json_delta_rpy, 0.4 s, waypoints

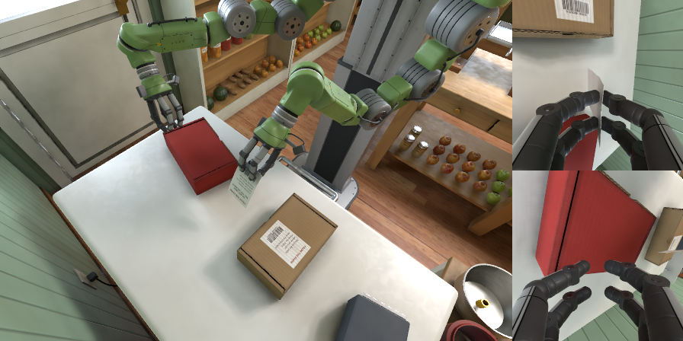R 662 -310 1017, 17 62 -76, -14 78 61, 16, tips 19 -16 147, 18 16 147, -18 16 146, -18 -16 147. L 651 8 1064, 65 -6 -76, 75 -8 66, 0, tips 18 8 145, 18 -4 145, -18 -4 145, -18 7 145. Base. Camera 959 266 1623, -47 -36 -81, -66 75 5

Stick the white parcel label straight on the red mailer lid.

{"right": {"position": {"x": -0.1, "y": 0.2, "z": 0.1}, "thumb": {"thumb_x": 0.0, "thumb_y": 0.5, "thumb_z": -0.2}, "index": {"index_x": 0.0, "index_y": -0.3, "index_z": -0.6}, "middle": {"middle_x": 0.0, "middle_y": 0.3, "middle_z": 0.1}, "ring": {"ring_x": 0.0, "ring_y": -0.3, "ring_z": -0.2}}, "left": {"position": {"x": -6.7, "y": -95.1, "z": 0.2}, "rotation": {"roll": -0.2, "pitch": -0.2, "yaw": -4.2}, "thumb": {"thumb_x": 0.0, "thumb_y": -9.6, "thumb_z": -4.8}, "index": {"index_x": 0.0, "index_y": 8.3, "index_z": -3.3}, "middle": {"middle_x": 0.0, "middle_y": 8.3, "middle_z": -3.3}, "ring": {"ring_x": 0.0, "ring_y": -13.8, "ring_z": -7.0}}}
